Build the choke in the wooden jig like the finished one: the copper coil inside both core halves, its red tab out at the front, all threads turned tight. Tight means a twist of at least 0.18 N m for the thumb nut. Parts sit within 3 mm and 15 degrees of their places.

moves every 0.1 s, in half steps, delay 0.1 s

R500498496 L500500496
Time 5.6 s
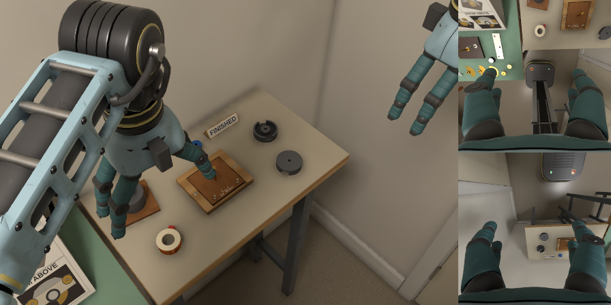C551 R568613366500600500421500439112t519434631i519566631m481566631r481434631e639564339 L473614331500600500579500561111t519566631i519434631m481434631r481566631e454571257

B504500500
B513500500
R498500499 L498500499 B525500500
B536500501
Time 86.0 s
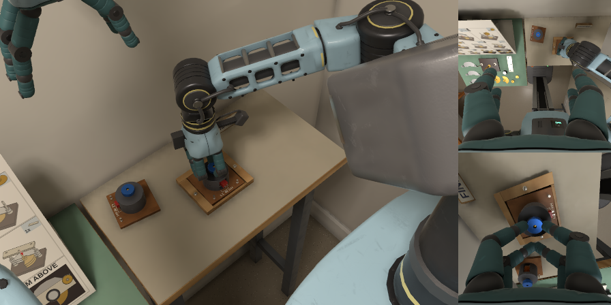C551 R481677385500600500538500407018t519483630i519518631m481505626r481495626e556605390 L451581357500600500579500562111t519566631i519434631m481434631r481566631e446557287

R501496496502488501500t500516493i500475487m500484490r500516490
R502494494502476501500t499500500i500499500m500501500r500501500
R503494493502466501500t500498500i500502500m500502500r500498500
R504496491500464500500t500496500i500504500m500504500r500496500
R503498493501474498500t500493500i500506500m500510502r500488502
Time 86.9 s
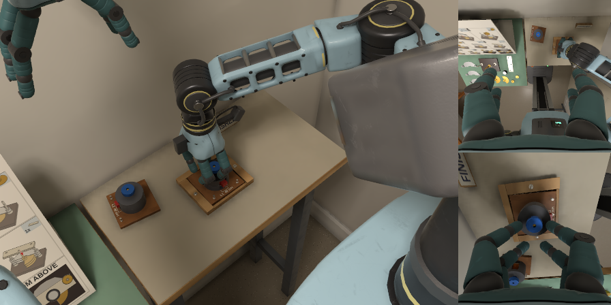C551 R481676384500600500557500418035t519474631i519526631m481520629r481480630e556605390 L451581357500600500579500562111t519566631i519434631m481434631r481566631e446557287

R501498498m500504501r500496501
Rt500506500i500494500m500495500r500505500
Rt500512500i500488500m500489500r500511500
Ri500488500
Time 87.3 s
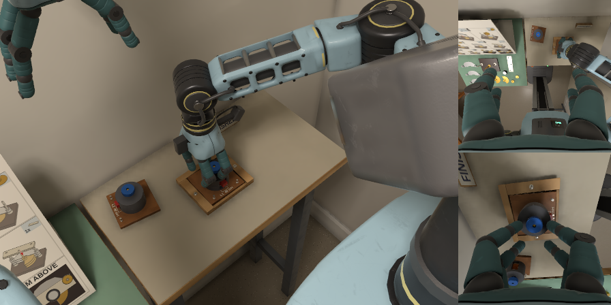C551 R481676384500600500557500418030t519477631i519524631m481522631r481478631e556605390 L451581357500600500579500562111t519566631i519434631m481434631r481566631e446557287

Rt500508497i500488496m500489496r500512496
Rt500517491i500473486m500476487r500525487
Rt500528484i500459472m500465475r500536474
Rt500529483i500458470m500469476r500531476
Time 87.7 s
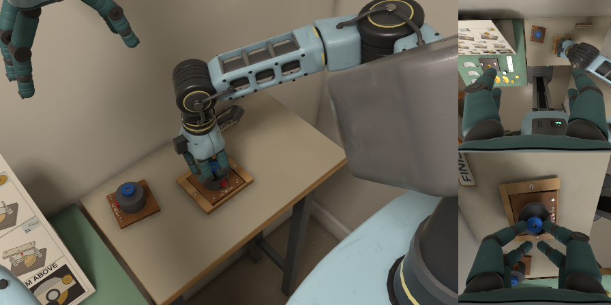C551 R481676384500600500557500418019t519482630i519518631m481506626r481495626e556605390 L451581357500600500579500562111t519566631i519434631m481434631r481566631e446557287

Rt500532482i500456467m500469476r500531475
hold
Ri500455467
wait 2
R500498500500512500500
R499498502500524500500
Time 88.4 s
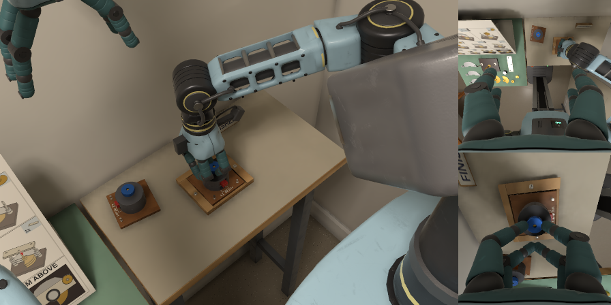C551 R481676384500600500556500417018t519483630i519517631m481505626r481495626e556605390 L451581357500600500579500562111t519566631i519434631m481434631r481566631e446557287

R499498504500534500500
R499498504502536501500
R499498504502528501500
hold
